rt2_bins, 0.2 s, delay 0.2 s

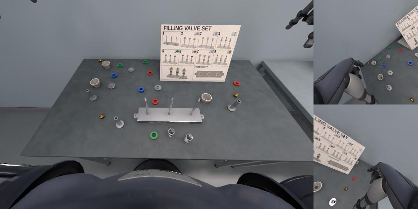R 499 -401 354, 0 0 -100, 99 -17 0, 72, tips 15 -12 123, 15 106 124, 6 43 74, -10 40 66, -21 39 60. L 443 364 424, 0 0 -100, -100 0 0, 72, tips 15 12 123, 15 -105 124, 6 -44 75, -10 -40 68, -21 -39 61. Base. Camera 119 3 504, 55 3 -83, 6 -100 0

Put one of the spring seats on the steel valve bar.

0 128 128 128 128 128 128 65 128 128 128 128 128 128 128 128 128 128 128 128 128 128 128 127 128 128 128 128 128 65 128 128 128 128 128 128 128 128 128 128 128 128 128 128 128 139 129 148
